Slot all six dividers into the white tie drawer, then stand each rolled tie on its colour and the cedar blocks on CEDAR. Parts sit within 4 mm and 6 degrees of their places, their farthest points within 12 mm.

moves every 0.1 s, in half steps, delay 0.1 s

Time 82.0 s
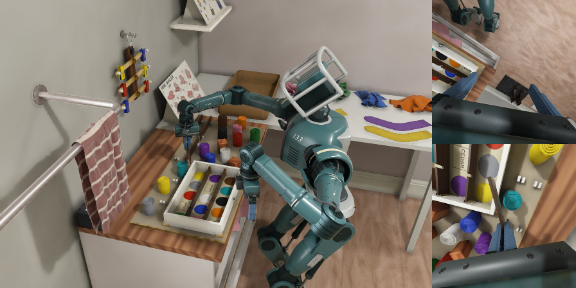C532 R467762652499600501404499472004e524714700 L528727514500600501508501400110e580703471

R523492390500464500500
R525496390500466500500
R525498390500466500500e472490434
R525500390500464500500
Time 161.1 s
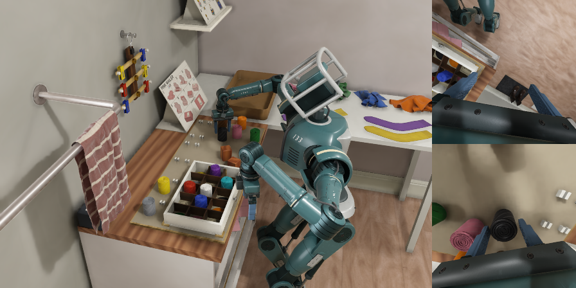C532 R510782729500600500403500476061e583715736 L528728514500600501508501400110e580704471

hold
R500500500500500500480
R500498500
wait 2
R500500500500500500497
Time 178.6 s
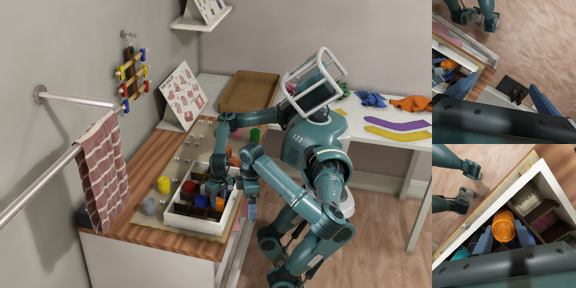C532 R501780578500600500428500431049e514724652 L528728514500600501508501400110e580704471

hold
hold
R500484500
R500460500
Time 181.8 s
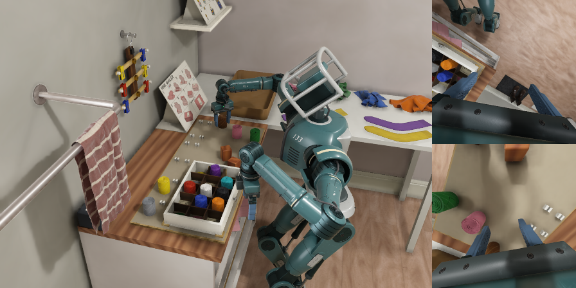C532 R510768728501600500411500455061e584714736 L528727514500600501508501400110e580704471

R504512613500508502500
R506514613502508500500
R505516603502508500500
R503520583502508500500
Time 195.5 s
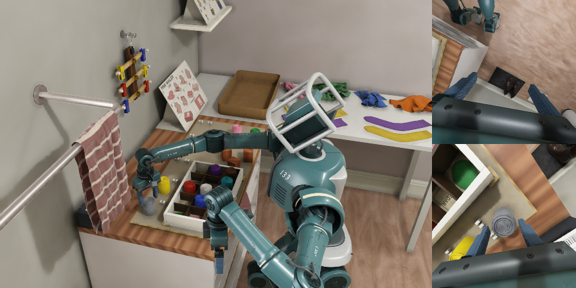C532 R429781582500600499428499431061e499724610 L502728460500600501501501400110e551704413

hold
hold
hold
hold
R500498500500500500480
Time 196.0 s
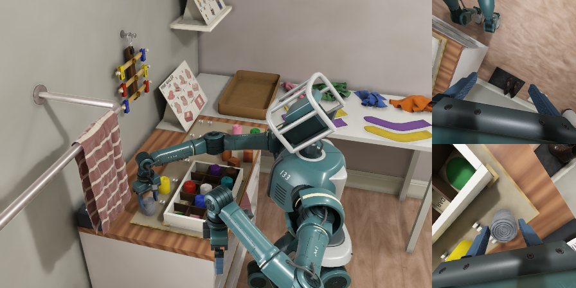C532 R429782582500600499428499431061e499725610 L502728460500600501501501400110e551704413

hold
hold
hold
R500500500500500500497
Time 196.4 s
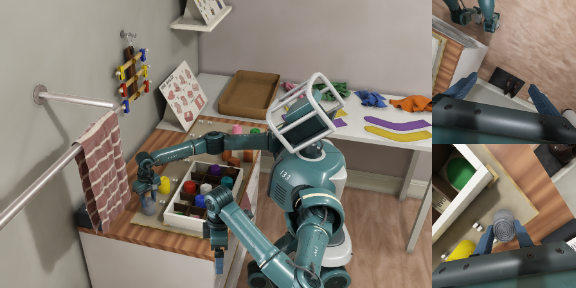C532 R429782582500600499428499431042e499725610 L502728460500600501501501400110e551704413

hold
hold
hold
R500478500
R502454502
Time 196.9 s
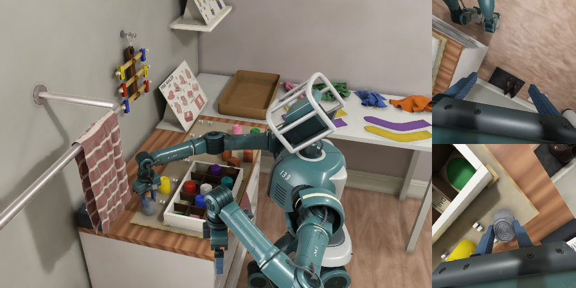C532 R429781582500600500428499431040e499724610 L502728460500600501501501400110e551704413

R519430515
R539424534
R557434555
R569452565
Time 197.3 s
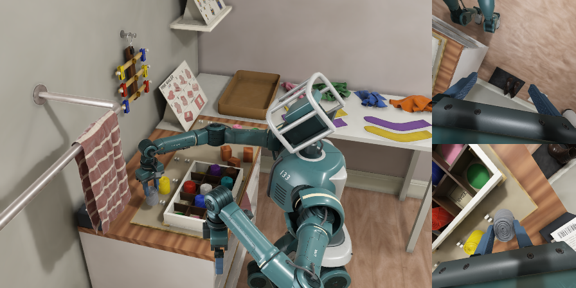C532 R436766588499600499428499431040e502719624 L502728460500600501501501400110e551704413

R576466569
R578476571
R580484573
R581488575
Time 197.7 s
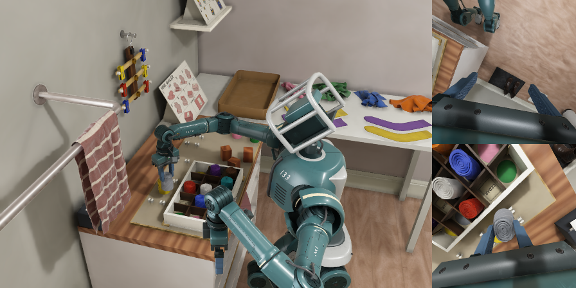C532 R452760602499600499428499431040e512719645 L502728460500600501501501400110e551704413

R583492574
R583498574502500498500
R581506575
R576512569
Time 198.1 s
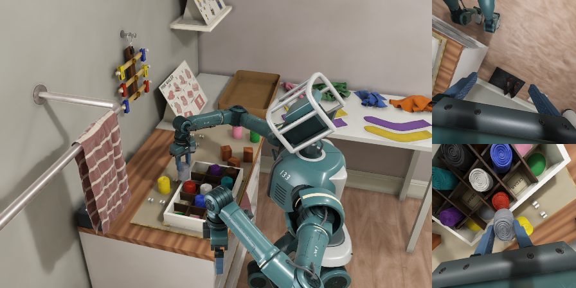C532 R469760618499600500428499431040e528719661 L502728460500600501501501400110e551704413

R556524549
R531532527
R510524510
R503508504
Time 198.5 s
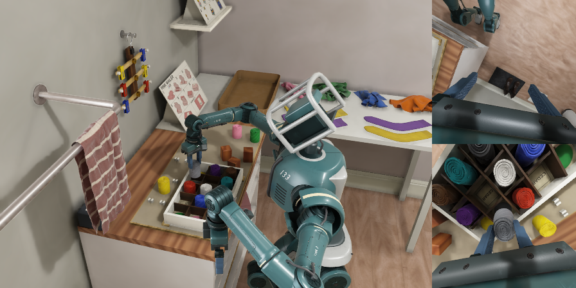C532 R476765625499600500428500431040e538720667 L502728460500600501501501400110e551704413

hold
hold
R500500500
R500504500
R500526498
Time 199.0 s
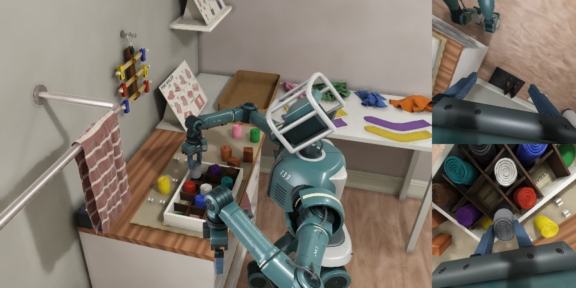C532 R476765625500600500428500431040e538720667 L502728460500600501501501400110e551704413

R498550498
R498560498500498500500
R500556498
R500544498
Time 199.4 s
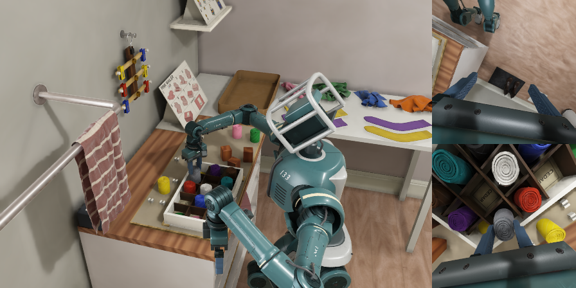C532 R476775625500600500428500430040e538724667 L502728460500600501501501400110e551704413

R500530500
R500514500
hold
hold
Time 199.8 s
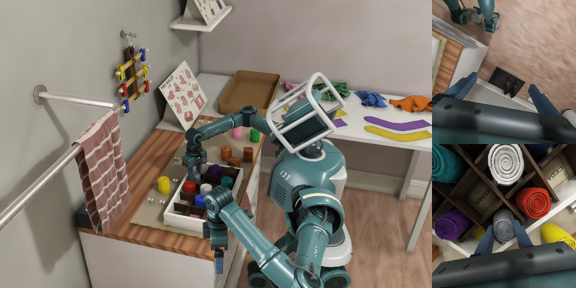C532 R476780625500600500428500430040e538725667 L502727460500600501501501400110e551704413

hold
R500500500500500500522
hold
hold
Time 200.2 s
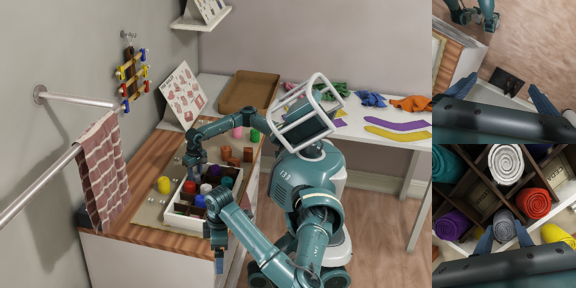C532 R476780625499600500428500430052e538725667 L502728460500600501501501400110e551704413

hold
hold
hold
R500486500
R500460500
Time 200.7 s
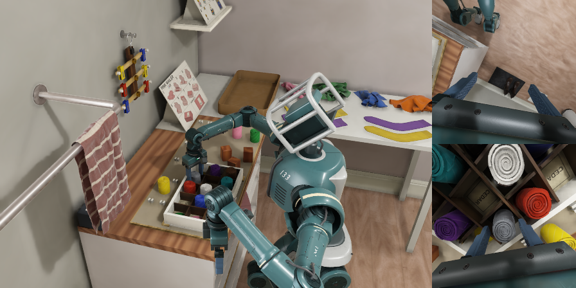C532 R476780625500600500428500430062e538725667 L502728460500600501501501400110e551704413

R485436497
R460426491
R430442484
R407476480e423488447
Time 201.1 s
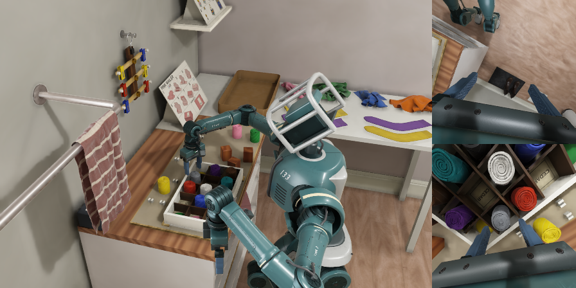C532 R471767623499600500428499430062e531722663 L502727460500600501501501400110e551704413

R396510476
R394530477
R405538481
R424540485
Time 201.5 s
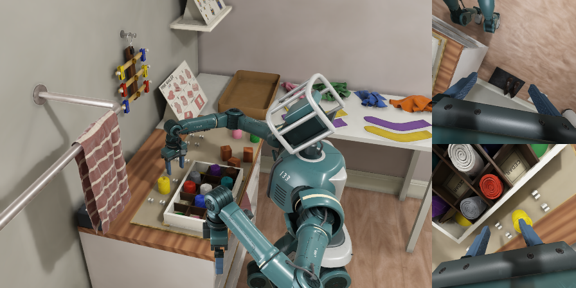C532 R450769619500600500428500430062e515722649 L502727460500600501501501400110e551704413

R452532491
R479518496
hold
hold
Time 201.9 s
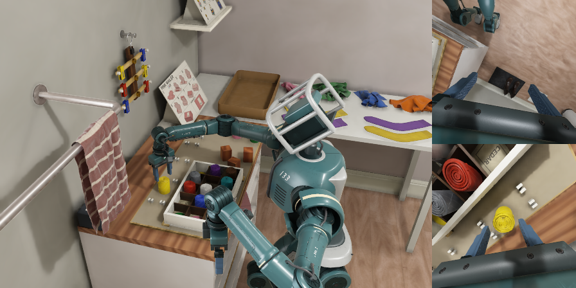C532 R441774617500600500428500430062e511723643 L502728460500600501501501400110e551704413

hold
hold
R500520500
R500538502500502500500
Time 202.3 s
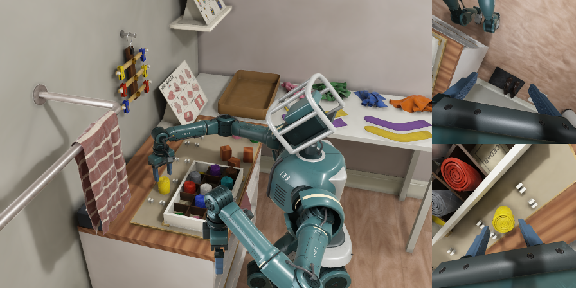C532 R441775617499600500428500430062e511724643 L502728460500600501501501400110e551704413

R500542502
R500532500
R500518498
hold
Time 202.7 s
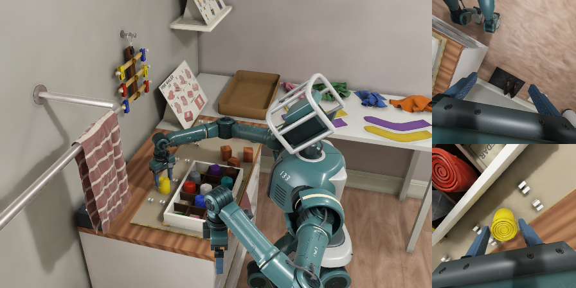C532 R441782617500600500428500431062e512726643 L502728460500600501501501400110e551704413

hold
hold
R500500500500500500480
R500498500
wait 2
